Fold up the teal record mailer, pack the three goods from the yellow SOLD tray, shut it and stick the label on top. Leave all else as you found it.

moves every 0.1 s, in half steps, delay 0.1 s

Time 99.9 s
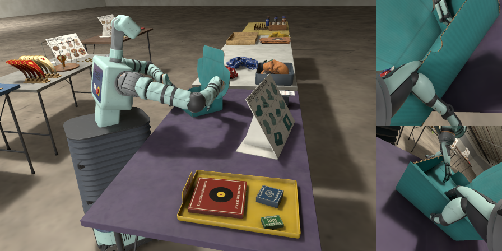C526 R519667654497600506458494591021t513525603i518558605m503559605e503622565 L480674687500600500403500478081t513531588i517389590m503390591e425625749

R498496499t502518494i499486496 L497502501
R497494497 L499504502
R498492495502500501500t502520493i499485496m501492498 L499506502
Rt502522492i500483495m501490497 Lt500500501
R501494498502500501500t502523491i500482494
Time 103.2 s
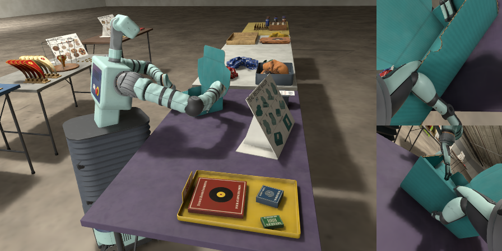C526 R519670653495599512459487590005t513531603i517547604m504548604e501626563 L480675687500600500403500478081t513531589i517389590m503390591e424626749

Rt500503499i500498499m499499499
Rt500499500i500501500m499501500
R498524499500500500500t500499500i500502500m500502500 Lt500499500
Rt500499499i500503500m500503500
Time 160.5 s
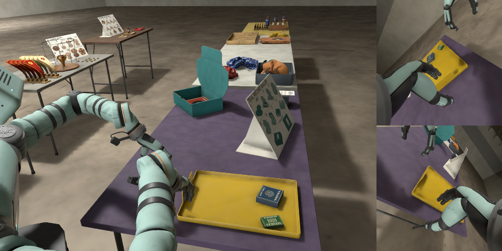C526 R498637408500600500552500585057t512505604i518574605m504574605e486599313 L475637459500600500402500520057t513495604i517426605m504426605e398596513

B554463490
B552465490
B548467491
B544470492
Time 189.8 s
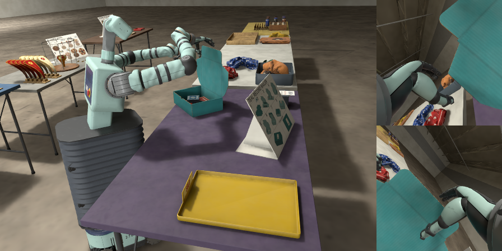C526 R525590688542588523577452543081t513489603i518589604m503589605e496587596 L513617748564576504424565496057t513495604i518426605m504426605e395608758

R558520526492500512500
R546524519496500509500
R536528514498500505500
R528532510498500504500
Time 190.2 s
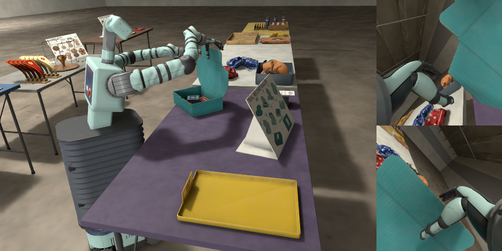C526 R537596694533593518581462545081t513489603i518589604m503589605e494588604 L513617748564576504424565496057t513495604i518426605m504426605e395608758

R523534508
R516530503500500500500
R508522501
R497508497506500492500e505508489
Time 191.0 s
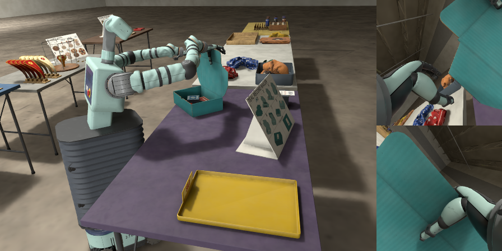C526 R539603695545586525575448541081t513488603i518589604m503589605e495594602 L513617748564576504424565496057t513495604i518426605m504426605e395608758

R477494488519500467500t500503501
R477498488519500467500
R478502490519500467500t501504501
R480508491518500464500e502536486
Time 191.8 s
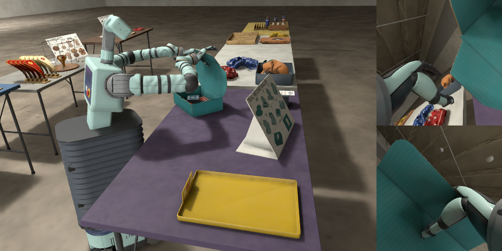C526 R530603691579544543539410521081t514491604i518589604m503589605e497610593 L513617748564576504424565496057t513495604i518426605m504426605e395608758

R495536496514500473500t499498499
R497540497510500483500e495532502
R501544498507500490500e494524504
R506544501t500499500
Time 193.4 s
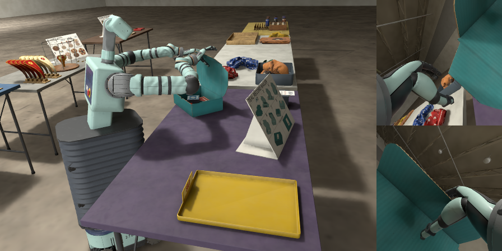C526 R530601688577547543541412523081t513489603i518589604m503589605e497609590 L513617748564576504424565496057t513495604i518426605m504426605e395608758

hold
R510498467499500502500t500503501i500494501m500497500e505490469
R523498434498500504500t500508501i500489501m500492500e507486435
R532500414498500505500t500512501i500487501m500488500e504486417
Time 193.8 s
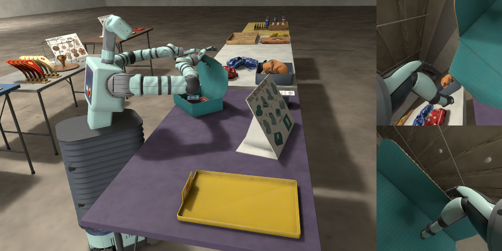C526 R532601684577548543542412523081t513491604i518585605m503587605e498608587 L513617748564576503424565496057t513495604i518426605m504426605e395608758

R535500406498500505500t500512500i500495500m500489500e498484407
R537502407495500506500t500504500i500496500m500495500e491480408
R538502410494500508500i500499500m501500500e485474412
R544508412492494514500t500510500i500492500m500496500e478468411
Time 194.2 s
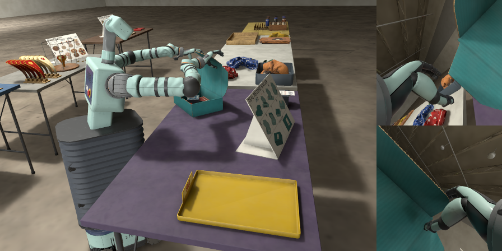C526 R541602662574554541547416527062t513502605i518575605m503576605e496603562 L513617748564576504424565496057t513495604i518426605m504426605e395608758

R551514415490488517500t500503500i500499500m500498500e472464415
R555520426487484520500t500512500i500493500m500495500e471462432
R552524442486480522500t500497500i500503500m501500500
R542530470487476518500i500503500m500501500 L500498500
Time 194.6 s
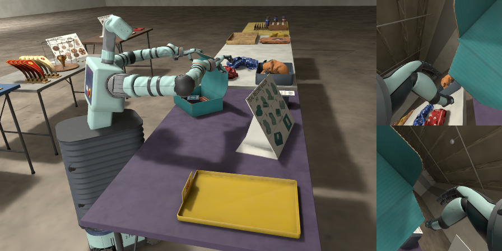C526 R552607646560567543554426540049t513510605i518570606m504573605e490595547 L513617747564576504424565496057t513495604i518426605m504426605e395608758

R534534498489476515500
R534538517490478513500 L503500503
R531536523491480509500 L505498504
R518520513496488505500
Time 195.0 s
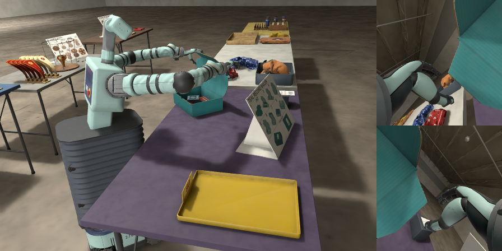C526 R559616648547575546553434553057t513505605i518574606m503574605e491593548 L514618748564576504424564496057t513495604i518426605m504426605e395608758

R503504503 L498496499
hold
hold
hold
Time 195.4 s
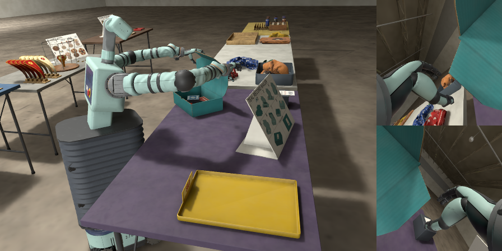C526 R560617649544576547552435556057t513505605i518574606m503574605e492592551 L514617748564576504424565496057t513495604i518426605m504426605e396608758

hold
hold
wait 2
R497496501 L496496500
hold
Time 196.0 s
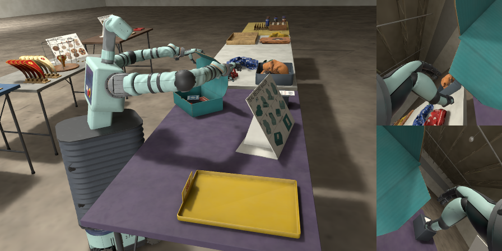C526 R561617649544576547552436556057t513505605i518574606m503574605e492592551 L514617748564576504424565496057t513495604i518426605m504426605e396608758

L498498499
hold
hold
hold
Re504524502
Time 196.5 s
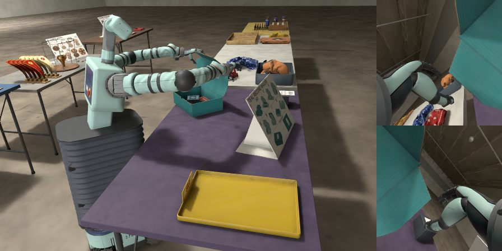C526 R561617649544576547552436556057t513505605i518574606m503574605e492592551 L514617749564576504424565496057t513495604i518426605m504426605e396608758

Re504544500
Re505552502
Re503556503
Re504560511
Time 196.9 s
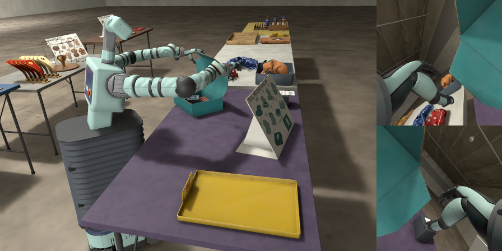C526 R561617649544577547552436556057t513505605i518574606m503574605e493602551 L514618749564576504424564496057t513495604i518426605m504426605e396608758

Re502564514
R496498500e501570518
R497498501500500500500e501550518
R498498499
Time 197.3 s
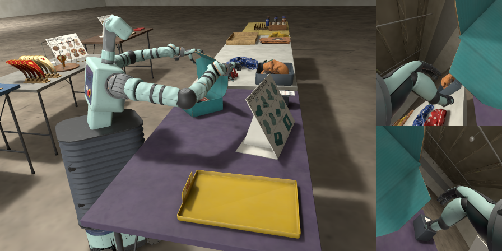C526 R560617649544577547552436556057t513505605i518574606m503574605e493612552 L514618748564576504424564496057t513495604i518426605m504426605e396608758

hold
hold
hold
R494498513500494500500 L505498485500504500500
R490498526500490500500 L512498473499508502500
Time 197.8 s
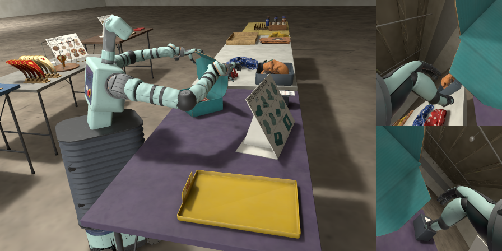C526 R560617649543577547552436556057t513505605i518574606m503574605e493614554 L514617748564576503424565496057t513495604i518426605m504426605e396608758

R490496528501490498500 L515496472499510502500
R488498523501492498500 L511496474500508500500
R486496518500496500500 L505496478
R488496512 L498496484
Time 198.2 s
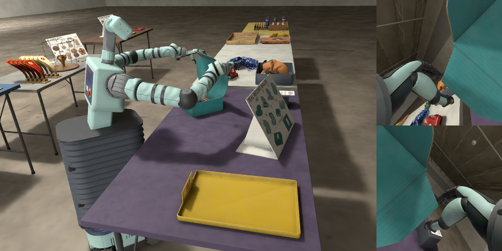C526 R559618655541576550548435559057t513505605i518574606m503574605e494614556 L517618743564577499423564501057t513495604i518426605m504426605e399607757

R490496507 L497496488
R490496502 L496498489
R487498499500504500500 L493500492500496500500
R485498493500510500500 L485498493500490500500
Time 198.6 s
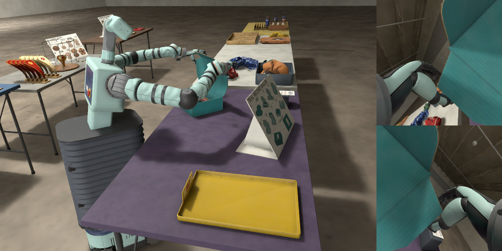C526 R557618656541577550548436560058t511504605i518574606m503574605e494615557 L517617740564577500423564500057t512496604i518426605m504426605e400609756

R480498491500516500500 L479496493500484500500
R477498488500520500500t503500500 L475498491500480500500
R474498489499524502500 L474498490499476502500t502500500
R474500490498526504500t504501500 L474498489499474502500
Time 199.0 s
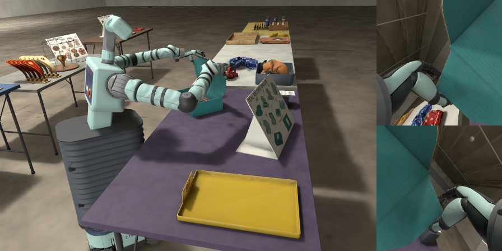C526 R553618654546577544555436554058t510504604i518574606m503574605e493620556 L513618739563577508423563491058t511496604i518426605m504426605e398613756

R475500493498528504500 L478498486500472504500
R474498495499528502500t506501500 L481498483498474504500t504500501e522508490
R480496500499518502500 L489496486499484502500t507499501
Rt509502501 Lt509498501
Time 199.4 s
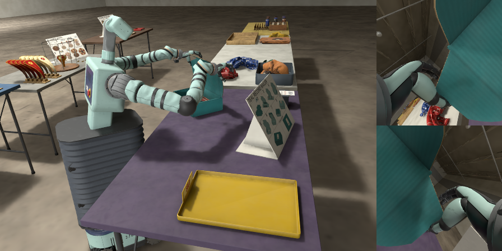C526 R549619652552578534565438543058t508504604i518574606m503574605e493624559 L509618737559579518425562477059t507497604i518426605m504426605e400615756

Rt510502501 Lt510498501
Rt511502501 L498496495t511498501
Rt511502501 Lt511498500
Rt511502501 Lt511498500
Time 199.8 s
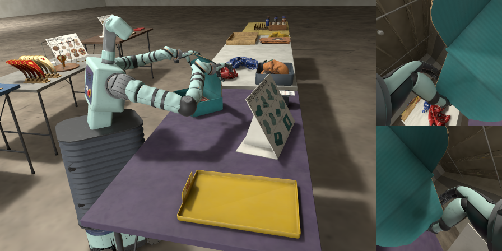C526 R548618652552579533566438543058t510504604i518574606m503574605e493623559 L508618737558579519425561476058t510496605i518426605m504426605e400615756

hold
Rt509502500 Lt509499500
L500498496
hold
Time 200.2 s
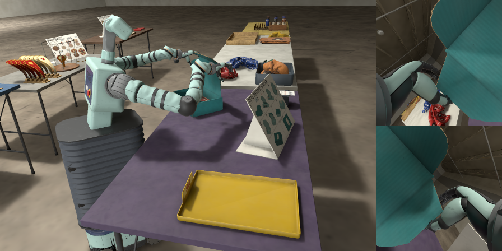C526 R548618652552579533566438543057t514505605i518574606m503574605e493623559 L508618737558579519425561476057t514495604i518426605m504426605e400615756

hold
Lt506500500
Rt505500500 Lt505500500
R495498502500502500500 L499498493498498499500
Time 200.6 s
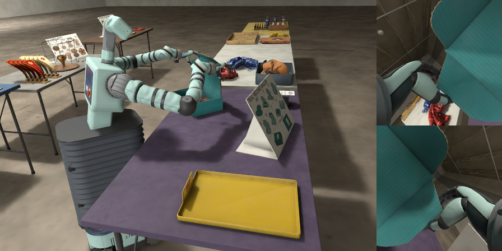C526 R548618652552579533566438543056t515505605i518574606m503574605e493623559 L508618737558579519425561476057t515495604i518426605m504426605e400615755

R482500505498506505500 L492500483498492505500t504501500
R467502509495510511500t504500500 L487502470494490513500
R460504515492508514500t504500500 L487504459493492515500
R462506522491504516500t503499500 L492506455493496516500t503500501
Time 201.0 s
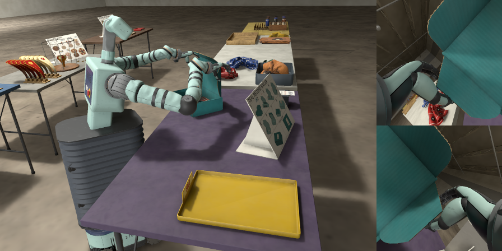C526 R544619653549582528571443541057t515505604i518574606m503574605e493624561 L506619733553583520422556471058t515496604i518426605m504426605e402615755

R470504524494500517500 L498504460491500516500
R478504521496498518500t502499500 L502504470489502515500
R487500514502492521500 L505500480484508511500t502499500
R497498507508486521500t501499500 L504498491479514508500
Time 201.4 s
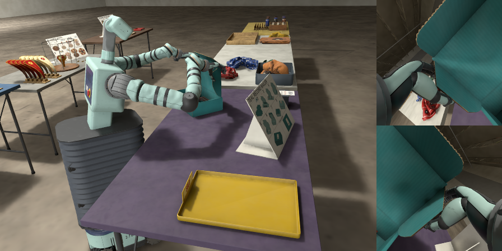C526 R538621658535590526578456545057t515505604i518574606m503574605e495622568 L506620725543590510416544469059t515497605i518426605m504426605e407613752

R498494504512482523500 L504494495475518506500t501498500
R499492502514482522500t500499500 L502492496472518503500
R498490504516482523500 L502492496471518500500
R498490505518482523500 L502492496471518502500t502499500
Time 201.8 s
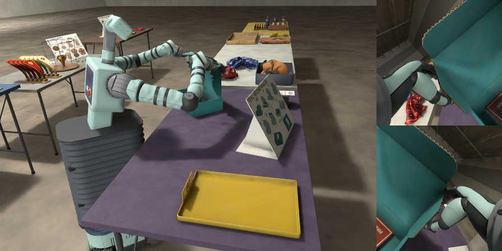C526 R538620659515591539578465552058t513504604i518574606m503574605e495621565 L507620724539591486410535473058t513496605i518426605m504426605e405613754

R497490507517482525500t502500500 L505490494471518502500
R495488511517484525500 L507488490471516502500
R495486515520486524500t503501501 L508488486469514501500
R494486517518486523500t503502501 L509488484469514501500
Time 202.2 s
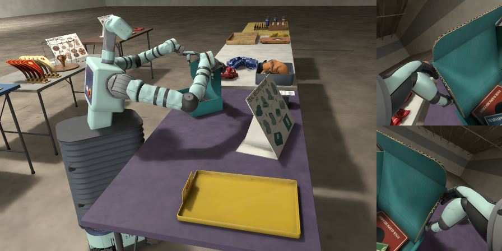C526 R537618662492585552577472558060t512502604i518575606m503574605e495622566 L509618721534586461407528477058t512496605i518426605m504426605e405614753

R493488515515486520500i500499500 L508488486473514501500t503498500
R490490513513490515500t502508500i500496500m500497500 L503490488480510500500t502498500i500501500m500501500
R479498502509494504500t502521498i500488499m500493499 L487496485492506494500t501492500i500505500m500503500
R467506490505498494500t503533494i500480498m500489498 L471506482502500490500t501485500i500509500m500505500
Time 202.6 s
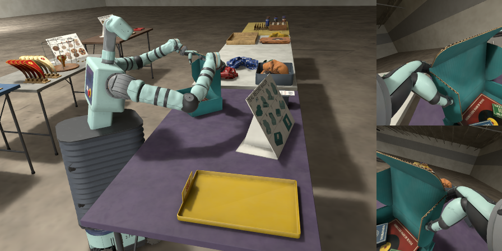C526 R535617665479579558575475561055t512505605i517572605m503573605e495623568 L510617718531579447405524481058t512496604i518426605m504426605e407616752

R458514481504502486500t503525496i500485499m500493499 L461512480508498488500
R454520480504504482500t502515497i500485498m500490499 L456516480510498487500t502493500i500502500m500501500
R458524481504504482500t501503499i500490498m500492500 L458522481510496487500t502508500i500493500m500496500
R463528484503502484500t501499501i500491499 L464526482510496487500t502510500i500491500
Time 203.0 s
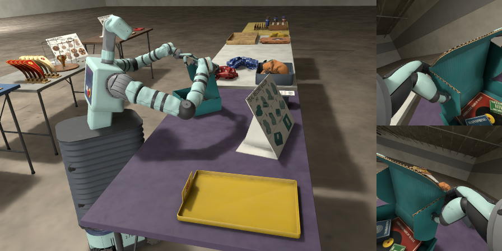C526 R527620661488578561573465559022t512528602i518563605m503561604e491629561 L502620715539579452408534482045t511488605i518432606m504430605e399620755

R465530484500502485500t501496501i500495500m500499501 L468528483512496488500t502510499i500494500
R467532485499504487500t501496501i500499500 L470528484513496490500t502506499i500499500
R471534487497506488500t501496501i500501500m500502501 L470530484511496494500
R472536490497504488500t502499501i500498500m500499500 L473532488511496496500t503501500
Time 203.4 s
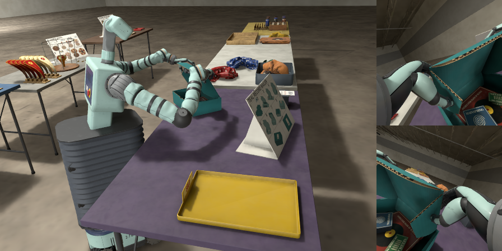C526 R521626657499579562570456557024t511523603i518560605m503559605e486636554 L495626712547579460412543483061t511499604i518425606m504426605e392626756

R476538489496504489500t502499501 L475536491508496497500
R479542488496504494500m500498500 L477540492507496499500t503499501
R483542490495502496500t502500500i500498500 L483538494507496499500t503498501
R488536492495502496500 L486532496t502496501
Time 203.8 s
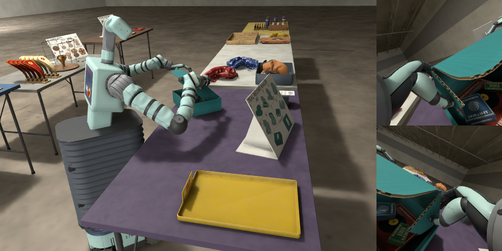C526 R516635655506580560569453556027t511520604i518560605m503559605e482642551 L490635710549580467413546483063t513501604i518425606m504426605e386632755

R493524497t501500500 L491518496503498499500t502495500
R496512498498502499500 L496506498t502494500
R498506499i499499500m500498500 Lt502494500
hold
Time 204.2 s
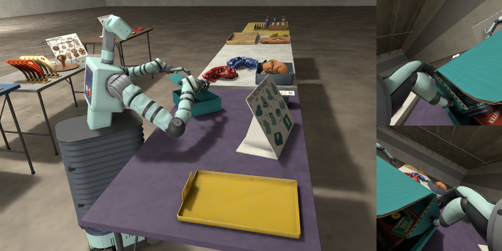C526 R515639654508580559568453556028t511519604i518559605m503560605e479645550 L489639710550581468413547483059t513498604i518425606m504426605e384636754

Lt502495500
hold
R499500497 Lt502495501
R498492479492504499500
R495478463485506500500t502501500
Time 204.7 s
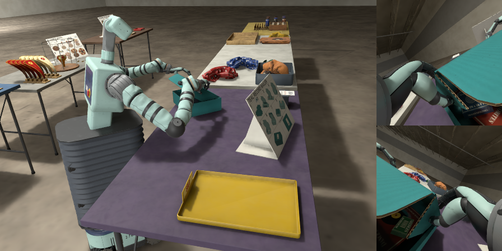C526 R515639654508581559568453556029t511519604i517560606m503560606e479645549 L489639710550581468413547483058t513496604i518425606m504426605e384636754

R491464461482510501500 Lt502496500
R486452472478512499500t501501500 Lt501498500
R481434494477514498500t500495500i500505500m500506500 Lt501500500
R476422514474518499500t500490500i500511500m500512500 Lt501501500
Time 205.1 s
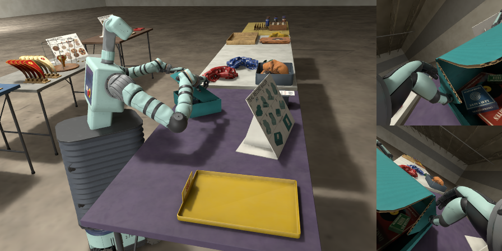C526 R513631646512588545573461557026t513520604i517559605m503558605e486631548 L489639710550581469413547483054t514492605i518425606m504426605e384636754

R472426525475520498500t500486500i500514500m500515500 Lt501502500
R465440530478518495500t500489500 Lt500503500i500501500
R452464544484514493500t502493500 Lt500503500
R439486558488512492500t504497500 Lt500503500
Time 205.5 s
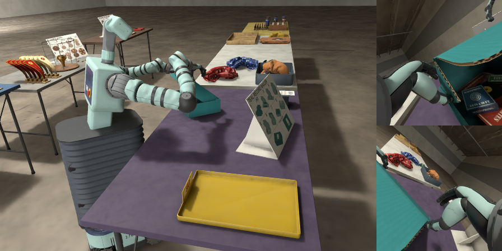C526 R508618650519594529579468553054t509505604i517572606m503572605e494617559 L489639710550581469413547483055t513493605i518424606m504426605e384636754

R436498565493510492500 Li500502500
R439504567495510491500t510503501 L496498500
R445512563498508490500t515505502e501486597 L484488511505498504500t503501500
R453520556501508494500t522508504e495500585 L473478516509496509500
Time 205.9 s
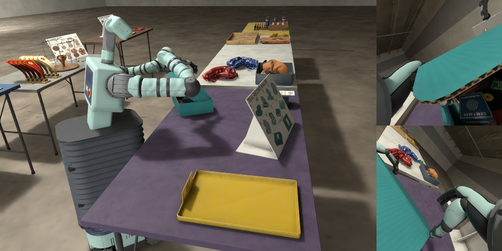C526 R496617662528594520581466549063t494498601i517574606m503574605e498607579 L489639711550580468413547482058t511497605i518426606m503425605e383635754

R464526545502508496500t530510505 L467468520513494510500
R474528534503508497500t536511506 L471466520516494514500t504498500i500499500
R484520521t544513505 L503476519518496519500
Rt546513504 L539486520514502522500i500501500m500505500
